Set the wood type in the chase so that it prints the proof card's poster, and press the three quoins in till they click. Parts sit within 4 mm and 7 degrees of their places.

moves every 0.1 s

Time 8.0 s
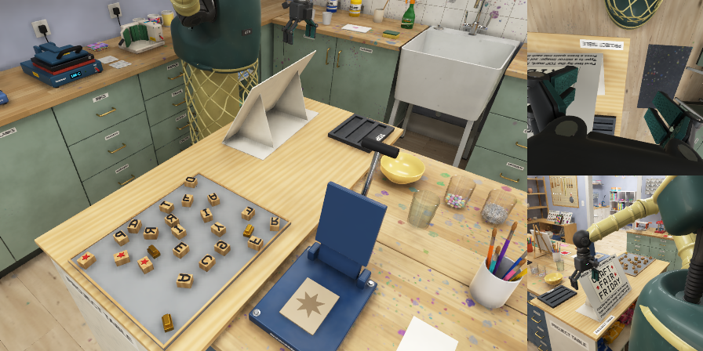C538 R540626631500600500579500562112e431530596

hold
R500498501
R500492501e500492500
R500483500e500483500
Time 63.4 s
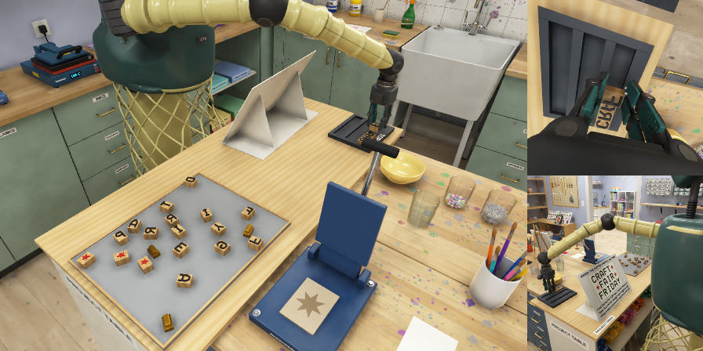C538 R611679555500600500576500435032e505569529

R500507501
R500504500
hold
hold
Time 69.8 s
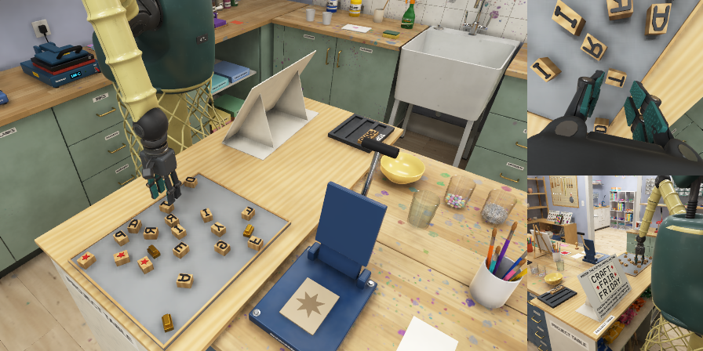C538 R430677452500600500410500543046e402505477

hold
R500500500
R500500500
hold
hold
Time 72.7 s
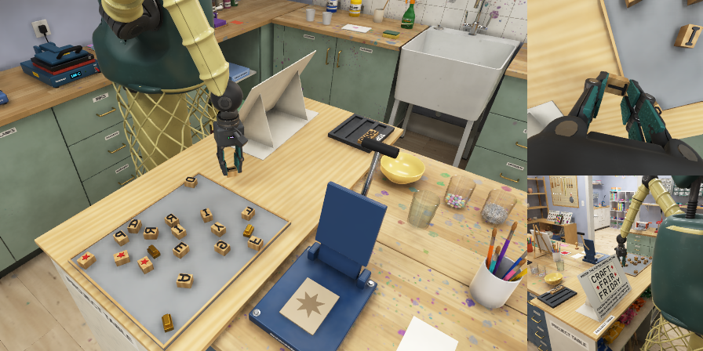C538 R480671479499600499407499463032e431504488

R564499536501470499500
R563500535501470499500e528518501
R563500535501470499500e531519503
R563500536501471499500
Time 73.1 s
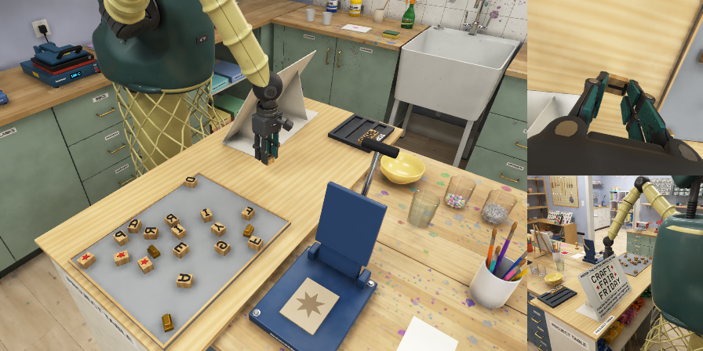C538 R508671494499600500433499426032e445511489

R564500536500471499500
R563500535500470499500
R563500536501470499500e533528506
R564500536501470499500e535529509
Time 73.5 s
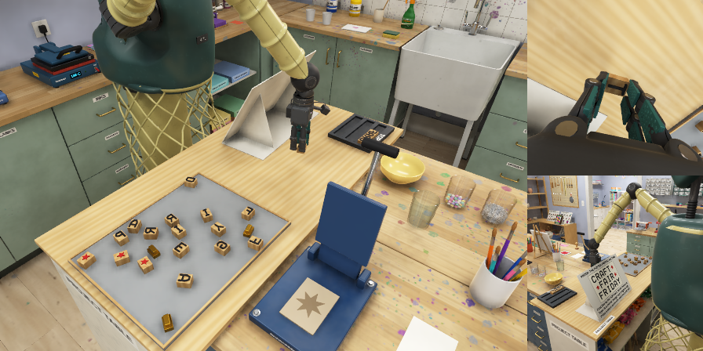C538 R536671510499600500473500404032e459522491

R564500536500470499500e536531511
R563500535500470499500e536532514
R563500535500470499500e536533517
R564500536500471499500e536535520
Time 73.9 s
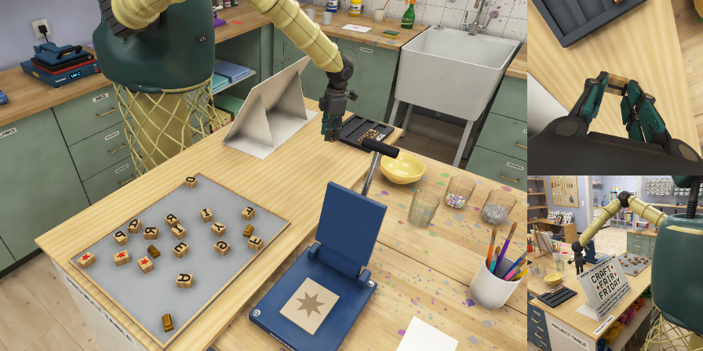C538 R560671523499600500513500401032e476537497

R564501536500471499500e537537525
R563501536500471499500e536537529
R561501537500473499500e536539533
R558503538500476499500e535539538
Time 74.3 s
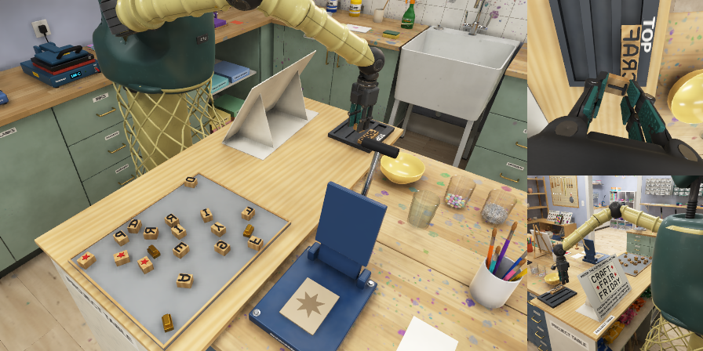C538 R588671539499600500554501416032e492554509

R550508535500482499500e530536539
R541511530500487498500e525532536
R530511523500491498500
R521509517499495499500
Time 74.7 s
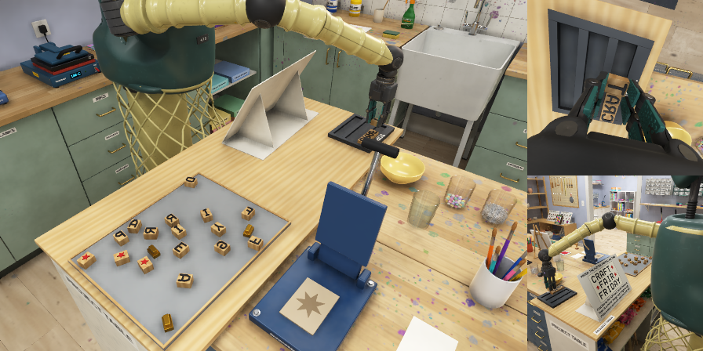C538 R610675555499600501574501433032e504569525

R513509510499498499500
R508509506500499499500
R504510503
R501510501
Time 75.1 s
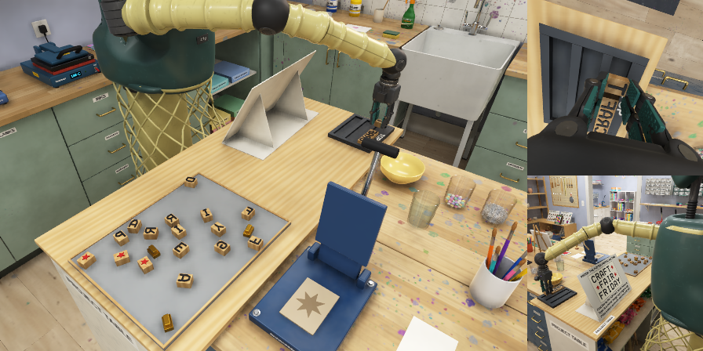C538 R614679558500600500576500435032e507575530

R500506500
R500503500
hold
hold
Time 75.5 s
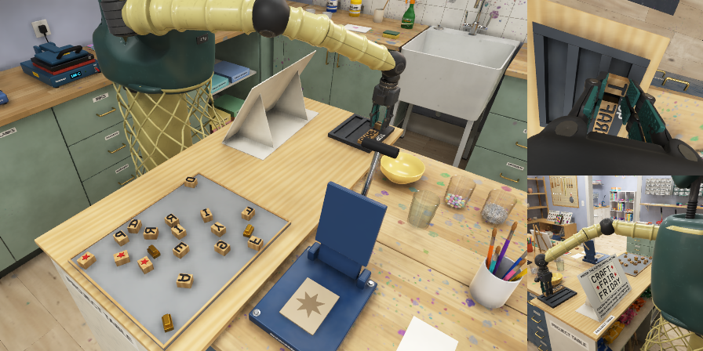C538 R614681558500600500576500435032e507576531

hold
R498500500496500495500
R497501500493500492500
R497501500494500493500
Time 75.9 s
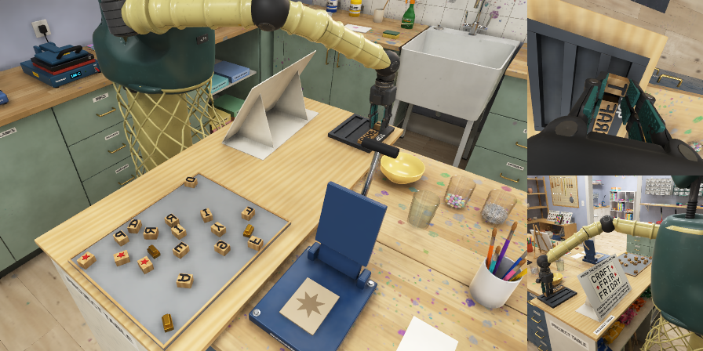C538 R613681558507600494575490435032e506571530

R497503501496500495500
R498503501
R498502502500500501500
R499502501504500505500
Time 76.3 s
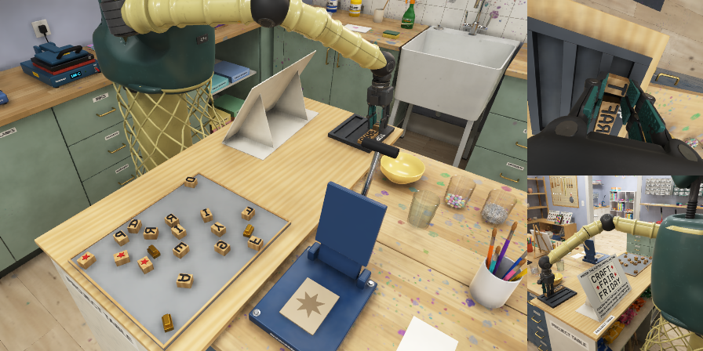C538 R613682559509599492575488435032e506569530

R501503500506500507500
R501504499506500507500
R502506499505500505500
R501506500
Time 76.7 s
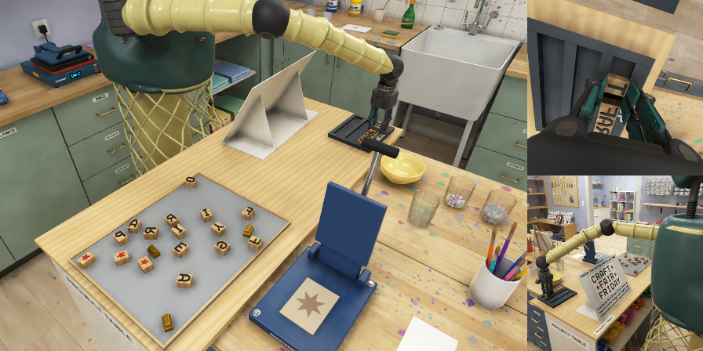C538 R613684558500600500576500435032e507577530

R500503500
hold
hold
R500501500500500501514
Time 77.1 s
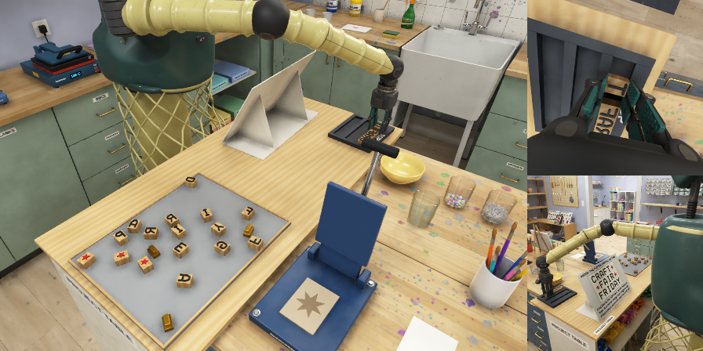C538 R613684558500600500576500435032e507578530

R500501500500500501505
R500500500
R500496500
R500488500
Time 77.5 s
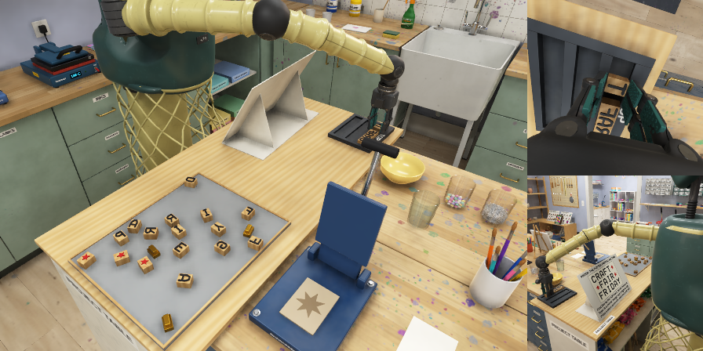C538 R613684558500600500576500435038e507578530

R500481500
R499477499e496480498
R496477498500501500508
R488481491500502500500
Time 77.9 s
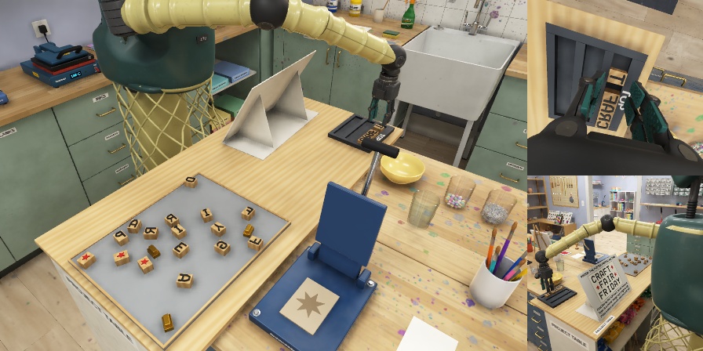C538 R612674557500600500575500434046e506570529

R477489482500504500500
R463495470500507500500
R451498461500510500500
R441499455501511500500e463464452
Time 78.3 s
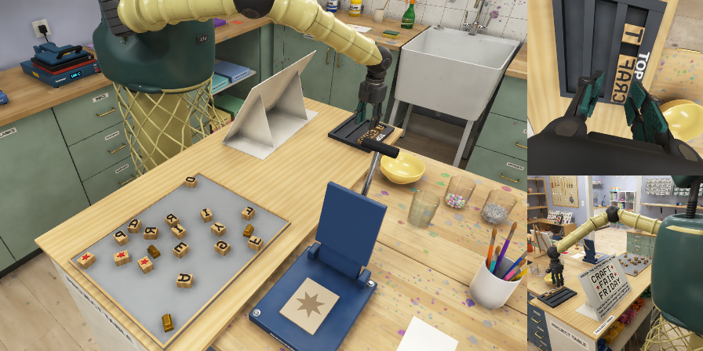C538 R594672543501600499567499426046e496558513

R435499451501512501500
R433499449500513501500
R432500449500513501500
R432500449501513501500e452474461
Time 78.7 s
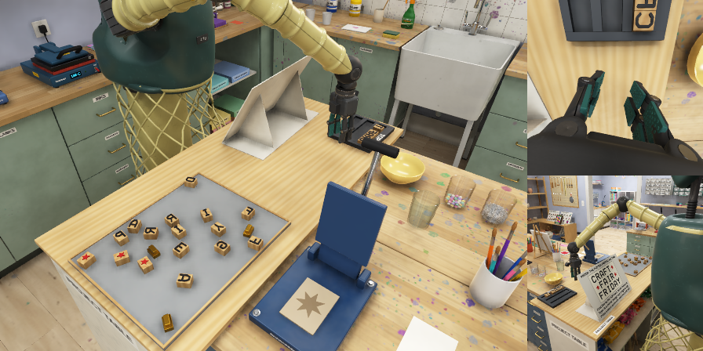C538 R565672522501600500551499414046e476543493

R433500449501512502500
R433500450500512502500
R433500449500513501500
R433500449500513501500e445483472
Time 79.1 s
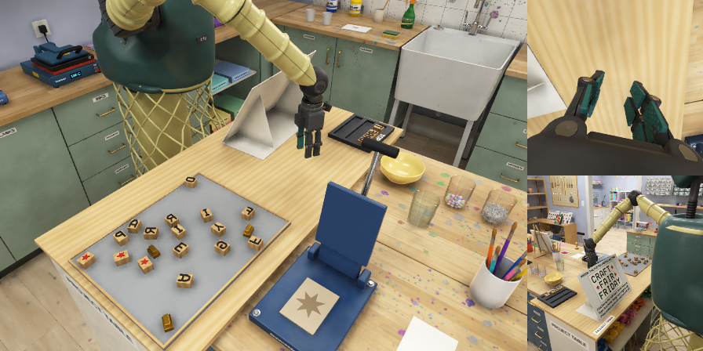C538 R535672499501600500534500406046e452534478

R433500449500513501500e444484475
R433500449500513501500e441488476
R434500449500512501500
R433500449500513501500
